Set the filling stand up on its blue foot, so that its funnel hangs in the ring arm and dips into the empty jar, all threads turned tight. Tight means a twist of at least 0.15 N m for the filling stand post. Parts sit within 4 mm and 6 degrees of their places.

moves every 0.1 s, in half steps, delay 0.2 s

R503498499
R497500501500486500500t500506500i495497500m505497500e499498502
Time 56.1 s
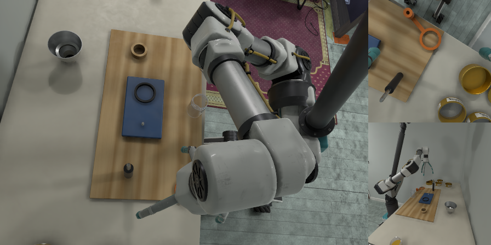C568 R528646261500600500493500400175t500404700i583548700m417548700e540614342

R489500506500466500500t500512500i490494500m510494500e505488513
R475502514500436500500t500512500i490494500m510494500e511478522
R463504522500408500500t500511500i491495500m509495500e517468528
R453506526500386500500t500511500i490495500m510495500e519466532
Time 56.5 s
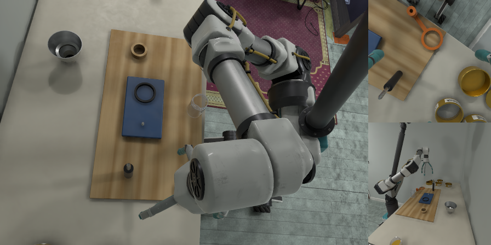C568 R526646262500600500507500400157t500415700i574542700m426542700e541613343

R447506530500372500500t500511500i490495500m510495500e514476529
R446504532500366500500t500511500i491495500m509495500e501496524
R444506531500362500500t500511500i491494500m509494500e496504520
R444506531499362502500t500511500i491494500m509494500e489510517
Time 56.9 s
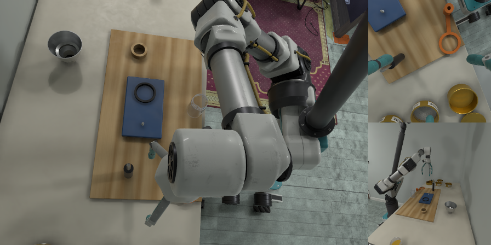C568 R520647265500600500557500418132t500428700i563537700m437537700e544608347

R444506531499362502500t500511500i490494500m510494500e490510515
R446506532499362502500t500511500i490495500m510495500e488510513
R444508531500360500500t500511500i490494500m510494500e491512511
R447508530500368500500t500512500i490494500m510494500e494506509
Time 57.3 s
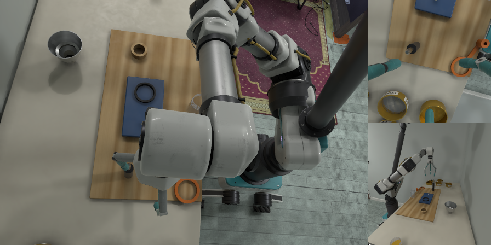C568 R511648271500600500597500477104t500442700i551529700m449529700e543609350

R452504528500378500500t500512500i490494500m510494500e491514507
R460502523499398502500t500512500i490494500m510494500e488514504
R470502516499422502500t500512500i489494500m511494500
R481502510501448503500t500505500i495497500m505497500
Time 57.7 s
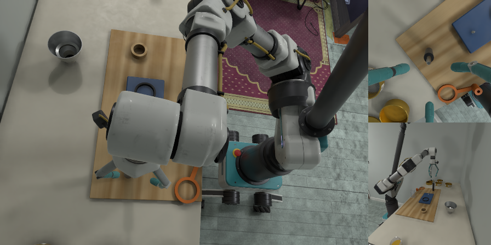C568 R503650276501600500590500544074t500458700i539522700m461522700e542610352

R492500503502470501500t500504500i495497500m505497500
R497500501t500505499i495497499m505497499
Rt500512497i486492496m514492496
Rt500503499i496498499m504498499
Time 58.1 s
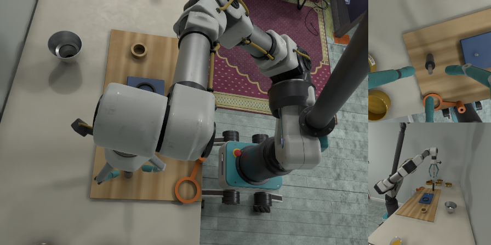C568 R499650278500600500573500568056t500467700i530517700m470517700e541612352

Rt500495501i503502501m497502501
Rt500493502
hold
R503498497
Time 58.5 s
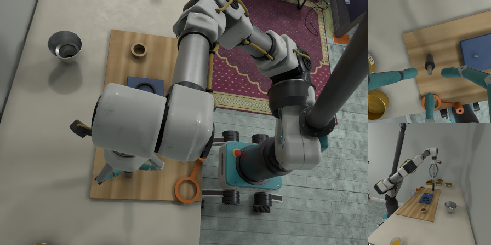C568 R499650278500600500572500569047t500469699i526515699m474515699e541612352

R504496495
hold
hold
hold
R503504499
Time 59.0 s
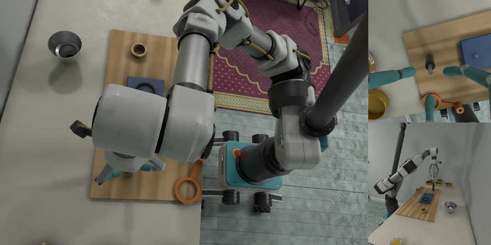C568 R499650277500600500572500569051t500468700i528516699m472516699e541612352

R503528499
R502560501
R502596501e470546537
R502622501e463556543
R504634502e466558547
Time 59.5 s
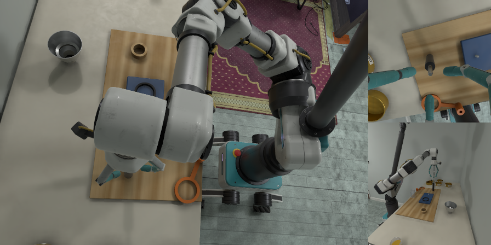C568 R499655278500600501573500569051t500468700i528516699m472516699e538615355

R504634500t500503500i498499500m502499500
R503616499498500499500t500505500i496498500m504498500
R503588497t500505500
R505552498t500504500i496498500m504498500
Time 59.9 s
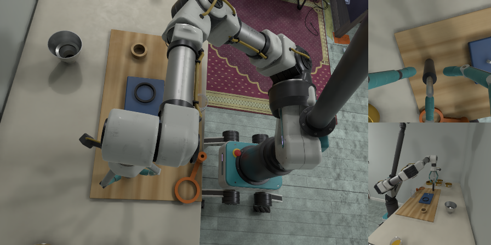C568 R499675278500600501573499569049t500470700i527516699m473516699e533624361

Rt500506498i493496498m507496498
Rt500501500i499499500m501499500
R501502498i500500501
Ri502501501m498501501
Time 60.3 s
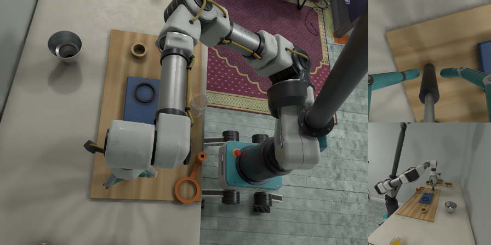C568 R499684278500600500573500569034t500477699i520512698m480512698e532627363

R501500498
hold
hold
Rt500506500i495497500m504498500
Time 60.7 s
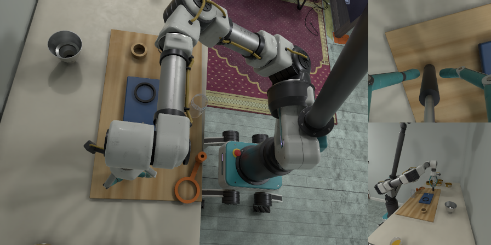C568 R499685278500600500573500569038t500475700i522513699m478513699e532628363

Rt500511500i491495500m509495500
Rt500506498i493496498m507496498
Rt500501500i499500500m500499500
Rt500504499i496497499m503498499
Rt500515496i484490495m516491495
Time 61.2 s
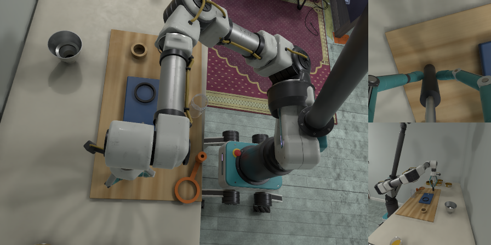C568 R499685278500600500573500569023t500483699i515509699m484509699e532628363

Rt500523492i473484489m527485489
Rt500525490i470482485m530483486
Rt500524491
Rt500523491m528482487
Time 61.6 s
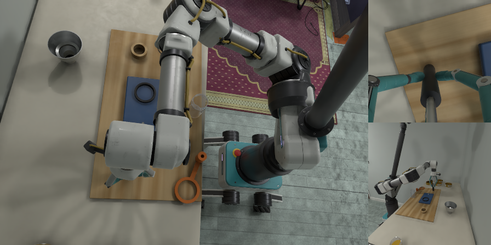C568 R499685278500600500572500569019t500485699i514509699m486509698e532628363

hold
Ri471482486
hold
Rt500516495i479487491m520487492
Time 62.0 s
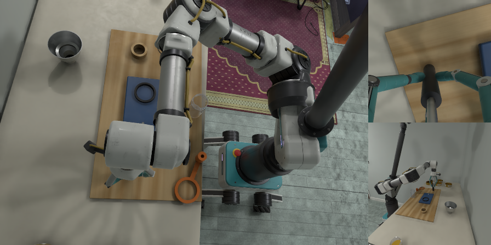C568 R499685278500600500572500569019t500485698i513509699m486508698e532628363

Ri480487491
R503486499
R503464499500498500500t500516495e506484490
R504444506
R509436521499496502500
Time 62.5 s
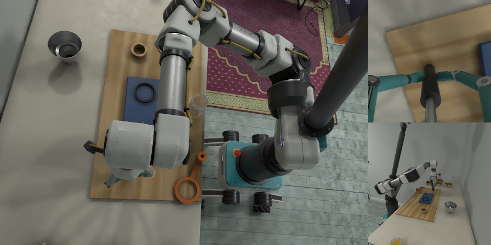C568 R499683278501600500572500569019t500485699i514509699m486508699e532627362

R516440552502492501500t500517494i478486491m522487491
R523450592503482499500t500520493i475484489m525485489e514490583
R529460624503474499500t500522492i473483487m528484487e516500610
R535470646502470496500t500523491i471482486m529483486e524504633
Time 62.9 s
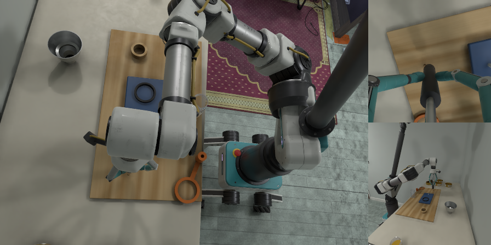C568 R501675284500600500570500572019t500485699i513509699m486508698e534623367

R535484646502472496500
R532496634503476497500
R527506604503482497500
R520516568
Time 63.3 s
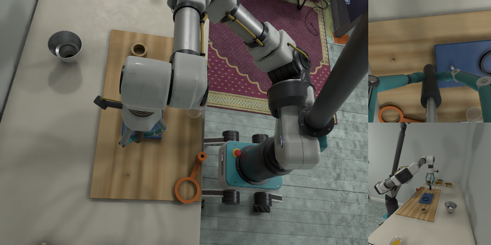C568 R505671304501600500559499581019t500485698i513509699m486508698e537623383

R513520538
hold
hold
hold
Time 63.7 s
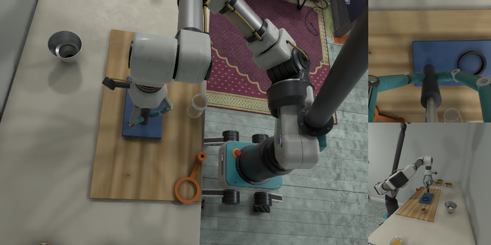C568 R508674316502600501554498584019t500485698i513509699m486508698e540627396

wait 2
R500500496
R499502493
R499504493e498504499
R500508496e499504502
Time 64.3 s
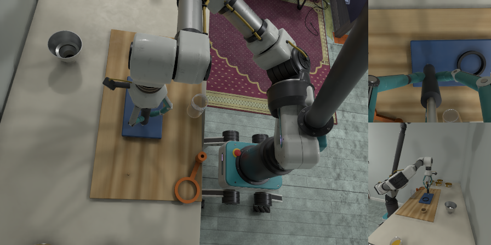C568 R508675316502600502554497584019t500485698i513509699m486508698e540628396

R502508496
R503510499
R501512498
R503512499
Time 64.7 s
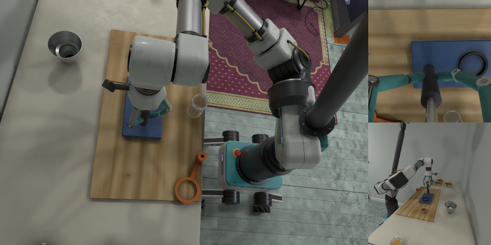C568 R508677315502600502554497584019t500485698i513509699m486508698e540628396

R503512499
R503512499t500522492m529481486
R501512498
R501510498
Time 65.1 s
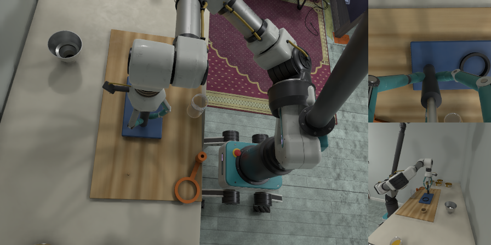C568 R508679315502600502554497584019t500485698i513509699m486508698e539629396

hold
R503496499
hold
hold
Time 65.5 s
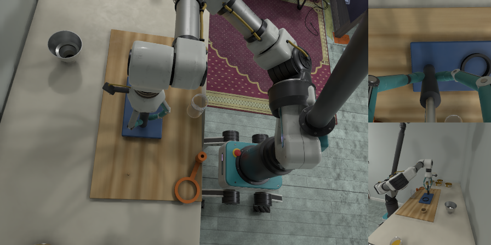C568 R508680315502600502554498584019t500485698i513508699m486508698e539630396

hold
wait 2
R503498499500524500500t500522492i473482486m528483487
R503498499500552500500t500521493i474483488m526484488
R502498501500592500500e515478510
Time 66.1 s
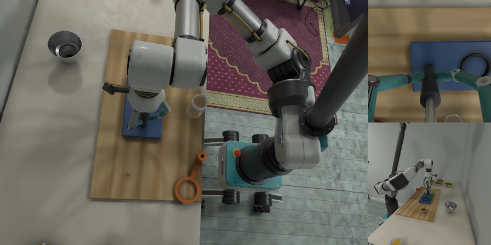C568 R508680315502600502556497583019t500485698i514508699m486508698e539630396

R502498501500622500500t500519494i475485489m524485489
R502498501500642500500i476485489m523485489e524460510
R502498501500652500500
R502498501502656501500t500518494i477486490m523485490e529456508
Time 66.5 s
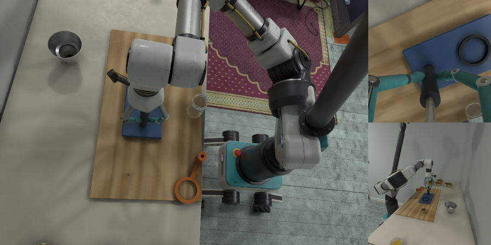C568 R508680315503600500591498541019t500484699i514508699m486508698e542625397

R504498502502656501500e532454507
R504498500502658501500
R504498500500658500500e535452504
R504498500500658500500
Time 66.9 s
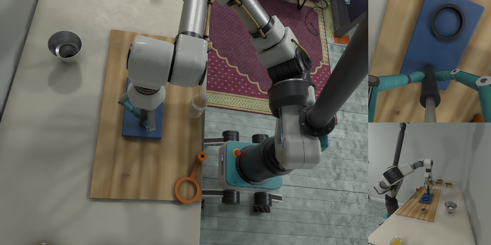C568 R508680315502600498592498461019t500484699i513508699m486508699e547618398

R504498500500658500500e522468498
R504498500500658500500e514482502
R504498500500658500500e506494502
R504498500500658500500e499502502
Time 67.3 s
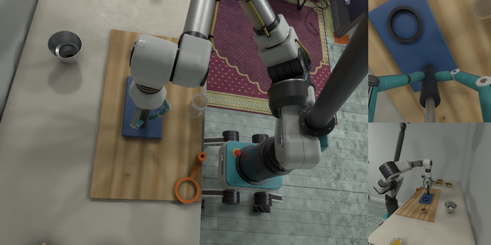C568 R508680315500600497543498410019t500484699i513508699m486508699e551612398

R505498498500658500500e500500500
R505498498500658500500e496504498
R505498498500658500500e499500497
R503498497500658500500e493502491
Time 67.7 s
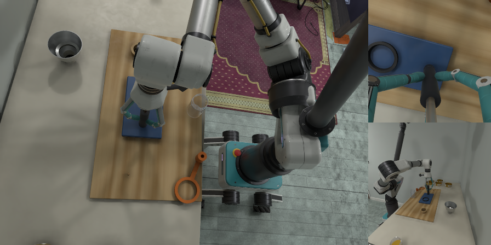C568 R508680315498600498461497408019t500485699i513508699m486508699e552611398

R503498497500658500500e492504493
R503498497500656500500e493502491
R503498497500656500500e494500489
R503498497500658500500e496496488
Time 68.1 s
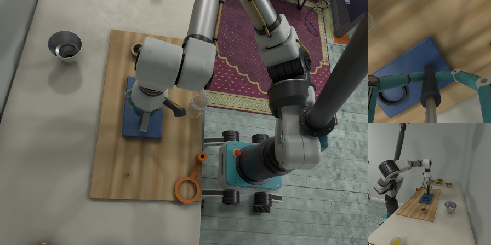C568 R508680315497600500403497477019t500485699i514508699m486508699e552610397

R502498496502658501500e491504490
R502498496502658501500
R502500496500652500500t500513496i483489493m516488493e490506492
R502498496500624500500t500504499i494496498m506496498
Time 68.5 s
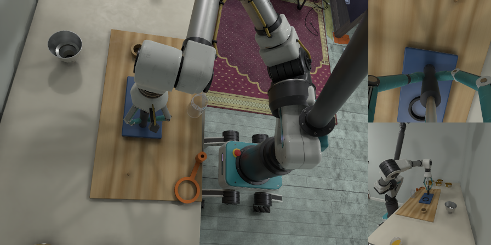C568 R508680315498600502418497556019t500484699i514508699m486508699e551609395

R501500498500588500500t500499500i500501500m500501500
R503500499498536499500t500499500i501501500m499501500
R503500499496488500500t500499500i501501500m498501500
R503500499496434498500t500498500i501501500m498500500
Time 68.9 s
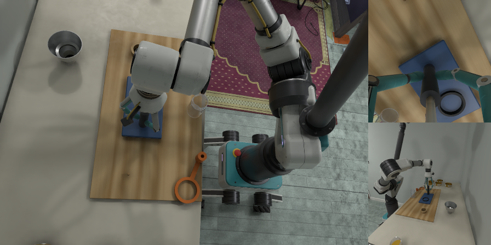C568 R508680315500600502457498590022t500483699i516508699m486510699e551609394

R503498499496390498500t500496500i503502500m496501500
R501498498498360499500m498501500
R501496498498346499500m498501500e467558512
R501498498500342500500t500499500i501501500
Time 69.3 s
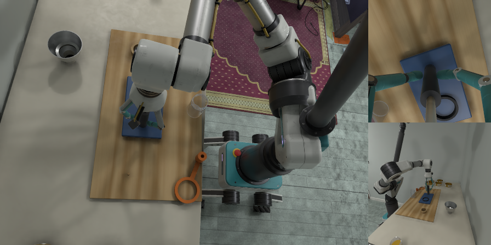C568 R508680315500600500423500564030t500479699i519511699m482511699e548615397

R501496498500340500500t500499500m498501500
R503498499500338500500t500499500e469558502
R503498499500338500500t500499500
R503498499500338500500e480538501
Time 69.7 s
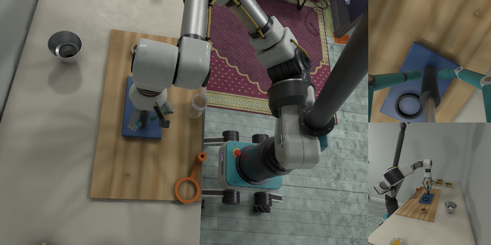C568 R508680315500600500400500496032t500478699i520511699m481512699e545621398

R501498498500338500500e488524502
R501498498502338501500e494512500
R503498497502338501500e494510498
R502498496500338500500e498506504
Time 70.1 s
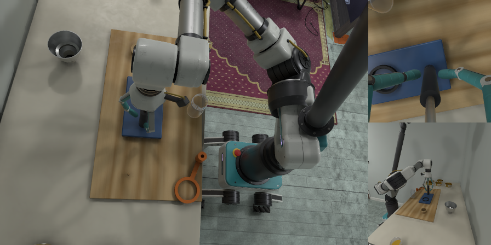C568 R508680315500600499438500422033t500477699i520511699m480512699e541627398

R503498497500338500500e499504502
R503498499500338500500e496510500
R501498498500338500500e497506501
R501498498500338500500e496510500
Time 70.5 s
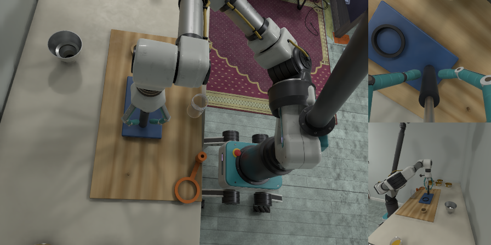C568 R508680315500600500529500404033t500477699i520511699m480512699e541628398

R501496498500338500500e500500500
R503498499500338500500e496510500
R503498499500338500500e501500503
R503498499499338502500e498510506
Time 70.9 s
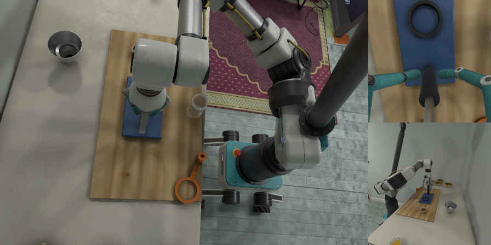C568 R508680315500600500591500459033t500477699i520511699m480512699e541628398

R503496499499338502500e499504502
R503498499499338502500e495514502
R501498498500344500500t500502500i498499500m501499500
R503498497500374500500t500504500i496498500m506496500
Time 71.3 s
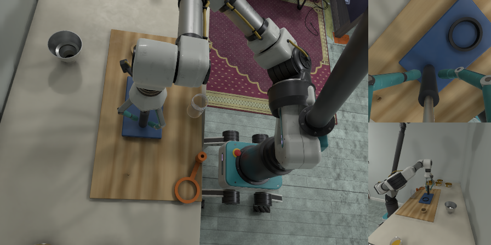C568 R508680315500600500591500542033t500477699i520511699m480512699e541628398

R502498496500412500500t500504500m508495500
R501498498500450500500t500504500i496498500m503498500
R503498499t500504500i496498500
Rt500501500i499499500m501500500e501500503
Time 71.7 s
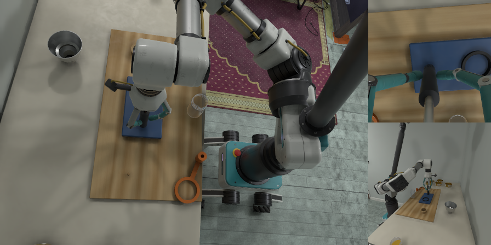C568 R508680315500600500554500584023t500481699i516509699m485508699e539632398

Rt500506498i493495497m510495497
Rt500512496i485491494m517491494
Rt500517494i480488491m521488491
R502498496500504500500t500513496i485491494m516491494
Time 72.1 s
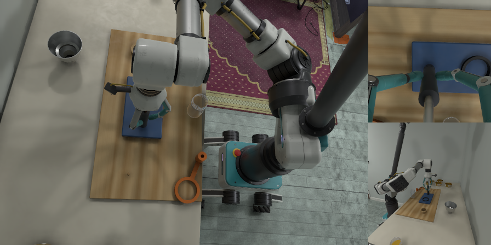C568 R508680315500600500550500586020t500482699i514508699m486508699e539632398

R503498497500524500500t500512496
R503496497500552500500
R503498497502590501500e510480502
R502498496502622501500e518464503
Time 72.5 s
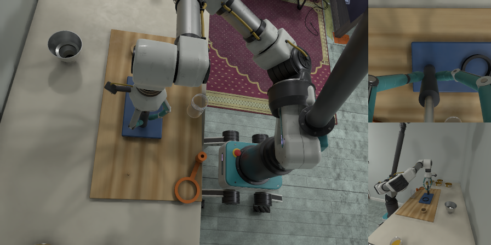C568 R508680315500600500555500583020t500483699i514508699m487508699e539632398

R502498496502642501500
R502498496500652500500e523456501
R501498498499656502500
R501496498499658502500e528452501
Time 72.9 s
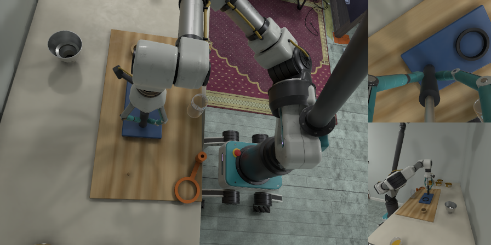C568 R508680315500600500596500527020t500483699i514508699m487508699e542625398

R501498498500658500500t500514495i481489492m517489493
R501498498500660500500t500512496i484491494m514490494e528452494
R501498498500660500500
R502498496502660501500i483490493m516489493e531448487
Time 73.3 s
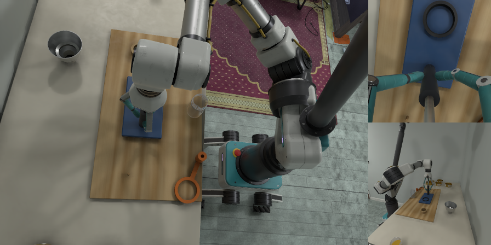C568 R508680315500600500584500446019t500483698i514508699m487508699e546618398

R501498498502658501500t500514495i481489492m518488492e525460491
R501496498500658500500t500516494i478487491m520486491e517474494
R501496498500658500500t500515495i481489492m518488492e502498501
R501498498500658500500t500517494i479488491m520487491e499502502
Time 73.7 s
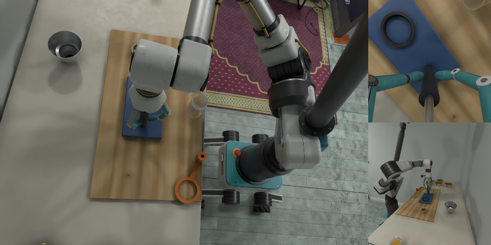C568 R508680315500600500526500404019t500483698i514508699m487507699e550611396

R503496499500658500500i477487490m522486490e497506503
R503496499502660501500m521486491e497506503
R503498499502660501500
R503498499502660501500e497506503
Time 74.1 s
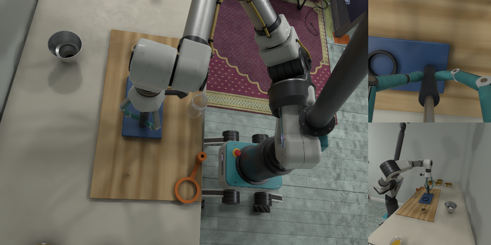C568 R508680315500600500437500422019t500483698i514508699m487507699e551610396

R503496499500658500500e499502502
R503498499499658502500e494510504
R503496499499658502500e497506503
R503498499500660500500e499502502
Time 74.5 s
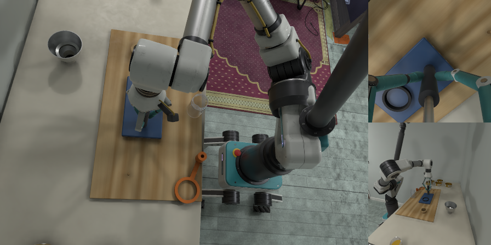C568 R508680315500600500400500495019t500483698i514508699m487507699e551610396

R503498499500660500500e497506503
R503496499500654500500t500513496i483490493m517490493
R503498499500626500500t500504499i494496498m506496498
R503496499500588500500t500499500i501500500m499500500
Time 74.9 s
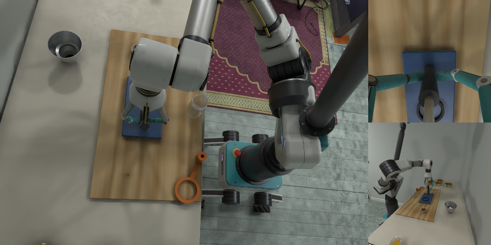C568 R508680315500600500423500563019t500483698i514508699m486507699e551610396

R503498497500536500500t500499500i501501500m499500500
R503498497500488500500t500499500i501501500m498501500
R503498497500434500500t500498500i501502500m498501500
R501498498500390500500t500497500i502502500m497501500
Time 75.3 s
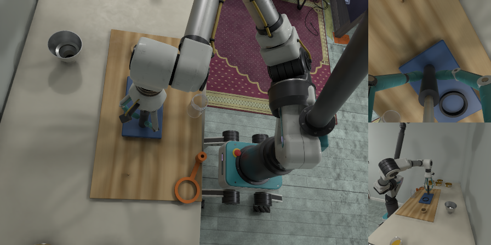C568 R508680315500600500457500590023t500481699i516509699m485508699e553608395

R501498498500360500500t500499500m498501500e465554512
R501498498500346500500i502501500m497501500
R501498498500342500500t500499500i502501500m498502500
R503498499500340500500e468556509
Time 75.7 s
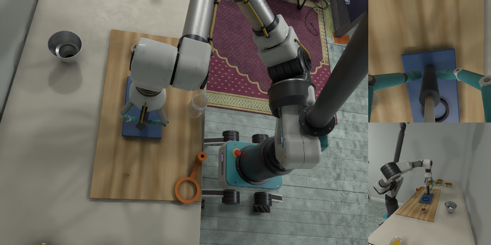C568 R508680315500600500411500546029t500479699i518511699m482510699e548615397

R501498498500338500500
R503498499500338500500t500499500i501500500
R502498496500338500500e471554501
R501498498500338500500e475548498
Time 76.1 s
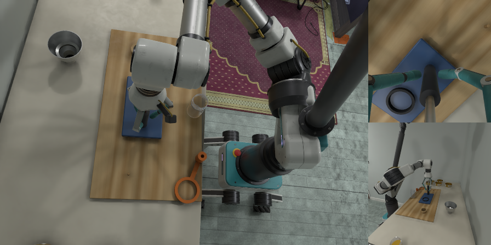C568 R508680315500600500407500463032t500478699i520512699m480511699e543623398

R502498496500338500500t500499500e487524499
R503498497500338500500e492516499
R501498498500338500500e497506501
R503498497500338500500e497506501
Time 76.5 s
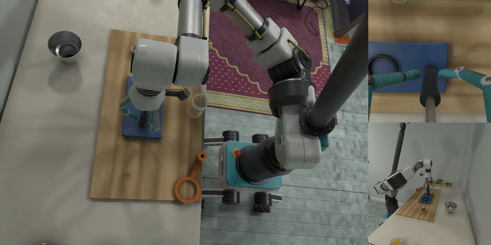C568 R508680315500600500457500410033t500477699i520512699m480511699e541628398

R501498498500338500500e500500500
R501498498500338500500e498506504
R503496497499338502500e499504502
R503498497499338502500e497510503
